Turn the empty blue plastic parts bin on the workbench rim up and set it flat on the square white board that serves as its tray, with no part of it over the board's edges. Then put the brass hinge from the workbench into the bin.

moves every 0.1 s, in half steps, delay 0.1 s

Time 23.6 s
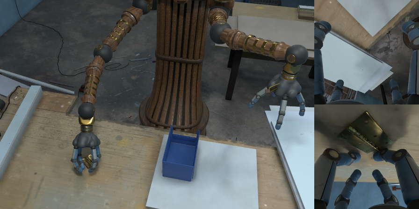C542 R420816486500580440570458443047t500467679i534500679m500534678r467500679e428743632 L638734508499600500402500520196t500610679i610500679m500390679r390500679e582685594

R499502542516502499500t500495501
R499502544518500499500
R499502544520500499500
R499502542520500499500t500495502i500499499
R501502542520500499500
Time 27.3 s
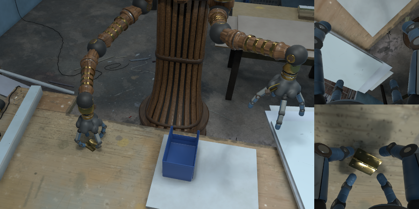C542 R420815531500600501564501423083t500448679i552500679m500551679r448500679e421736635 L638734508500600500402500520196t500610679i610500679m500390679r390500679e582685594

R498498496498478500500
R496500494498476500500
R496504496498478500500
R498504498500484500500
R498502502500492502500
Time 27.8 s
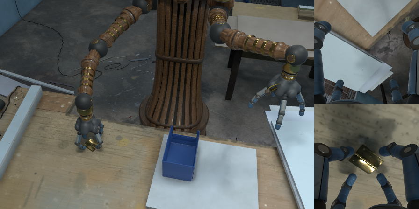C542 R418816529500600500578500438083t500448679i552500679m500551679r448500679e423736633 L638734508500600500402500520196t500610679i610500679m500390679r390500679e582685594

R502498502
hold
hold
hold
R502508504500498498500
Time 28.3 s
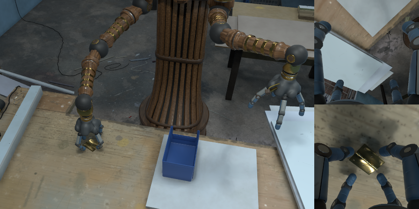C542 R418816528500600500579500439083t500448679i552500679m500551679r448500679e423736633 L638734508500600500402500520196t500610679i610500679m500390679r390500679e582685594

R502516504
R502512504
hold
hold
Rt500503500i497500500m500498500r502500500
Rt500505500i495500500m500496500r505500500
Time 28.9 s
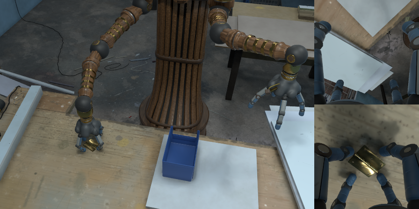C542 R418819528500600500580500440082t500449679i551500679m500551679r449500679e424737633 L638734508500600500402500520196t500610679i610500679m500390679r390500679e582685594

Rt500505500i495500500m500496500
Rt500505500i495500500m500496500r504500500
Rt500505500i495500500m500496500r504500500
Rt500505500i495500500m500496500r504500500
Rt500500499i495500500m500500501r504500500
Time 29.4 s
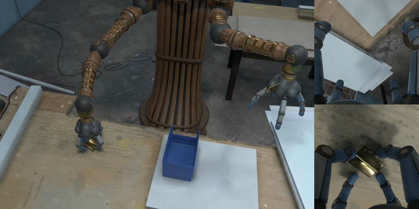C542 R418819528500600500580500440070t500456679i543500679m500546679r455500679e424737633 L638734508500600500402500520196t500610679i610500679m500390679r390500679e582685594

Rt500499500i495500500m500501500r504500500
Ri495500500r504500500
Ri495500500r504500500
Ri495500500r504500500
Ri495500500r504500500
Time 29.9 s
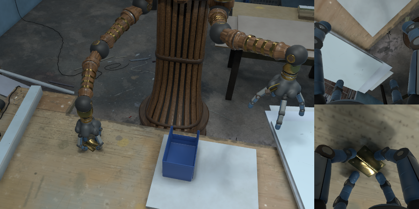C542 R418819528500600500580500440072t500455679i536500679m500547679r461500679e425737633 L638734508500600500402500520196t500610679i610500679m500390679r390500679e582685594

Ri495500500r504500500
Ri495500500r504500500
Ri494500500r504500500
Ri494500500r505500500
Ri497500500r501500500
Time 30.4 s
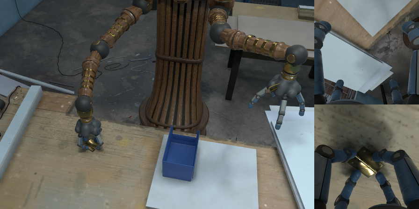C542 R418819528501600500580500440072t500455679i531500680m500547679r465500679e425737633 L638734508499600500402500520196t500610679i610500679m500390679r390500679e582685594

Rt500506498i491500496m500492498r508500497
Rt500512496i484500492m500484495r516500493
Rt500515494i478500488m500480492r522500489
Rt500511496m500483494
hold
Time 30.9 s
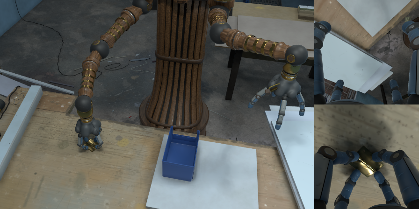C542 R419819528500600500580500440057t500463676i531499680m501540677r465499679e425737633 L638734508499600500402500520196t500610679i610500679m500390679r390500679e582685594

hold
R500484506e504488496
R503466508
R517442509498500500500
R534428508496502500500
R558430502496504500500
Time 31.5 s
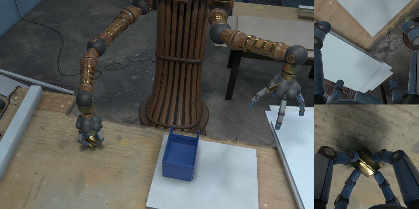C542 R422808529500600498580499439057t500463677i531499680m500539677r465498680e418733636 L638734508500600500402500520196t500610679i610500679m500390679r390500679e582685594

R578440497496506500500e511478491
R589446494494508500500
R589448492494508500500
R591450492494506498500
R589448494494506498500e529482478
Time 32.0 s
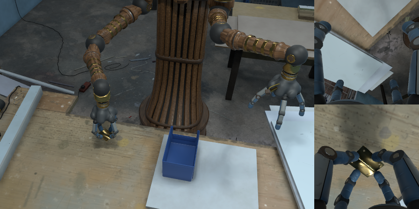C542 R445793527500600493575496434056t500463677i531499680m500539677r465498680e420729634 L638734508499600500402500520196t500610679i610500679m500390679r390500679e582685594

R586448495494508500500e532478476
R589448494494508500500e538480474
R589450494494506500500e542482473
R591450494494506500500e544480475
R591454494492508499500e546480473
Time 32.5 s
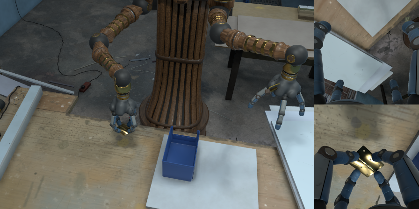C542 R470780524498599487571492430056t500463677i531499680m500539677r465498680e427722628 L638734508500600500402500520196t500610679i610500679m500390679r390500679e582685594

R593458494492508499500
R595464494492506499500
R595470492492508499500
R597478494492508499500e564490472
R599486494492508499500e566488474
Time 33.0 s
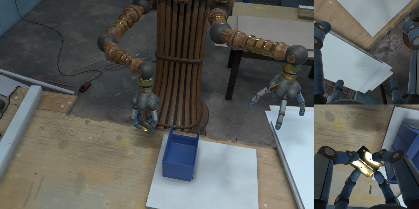C542 R496771521497598480565487425056t500463677i531499680m500539677r465498680e441719622 L638734508499600500402500520196t500610679i610500679m500390679r390500679e582685594

R599492494492508499500e570496476
R601496494492508499500e573498479
R601498494490508499500e577500479
R599500494490508499500e577500483
R594508496492508499500e581502485
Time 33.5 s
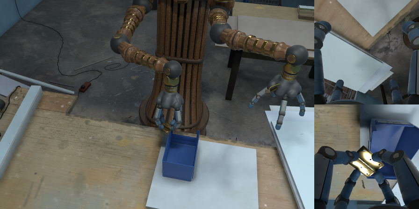C542 R524771518495596473558481421057t500463677i531499680m500539677r465498680e460717616 L639734508499600500402499520196t500610679i610500679m500390679r390500679e582685594

R586514495492506499500e577506489
R566516498494504500500
R542516501496504500500
R520508501
hold
